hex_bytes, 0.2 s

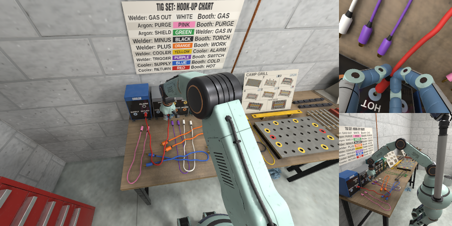R -13 616 551, -2 99 13, -99 0 -16, 1, tips 0 -15 146, 2 2 146, -7 4 142. Base. Head -8 46. Camera 685, 0 72 69, 100 0 0

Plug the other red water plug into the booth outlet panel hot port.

7B880380F800800800F1E800800800800800800800800800800800800800800
